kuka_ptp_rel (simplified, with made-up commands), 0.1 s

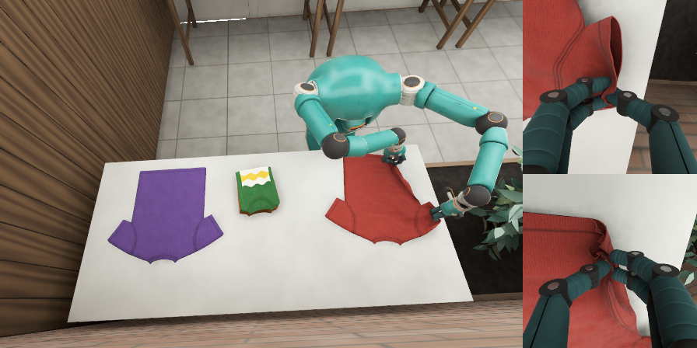R joints 135 23 -90 108 91 -55 27, 327 189 834, 2 34 -94, 1 94 34, 0, tips 0 -8 143, 12 8 146, -12 8 146. L joints 123 70 -95 79 106 -80 -58, 611 290 855, 2 -1 -100, 1 100 -1, 0, tips 0 3 141, 12 -7 144, -12 -7 144. Torso joints 353. Base. Camera 888 -434 1963, -43 -1 -90, 6 100 -4

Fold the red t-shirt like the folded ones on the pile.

R: GRIP(2.9)
R: SET_thumb({thumb_x 0.0, thumb_y -8.0, thumb_z 2.0})
R: SET_index({index_x 0.0, index_y 7.0, index_z 1.0})
R: SET_middle({middle_x 0.0, middle_y 7.0, middle_z 1.0})
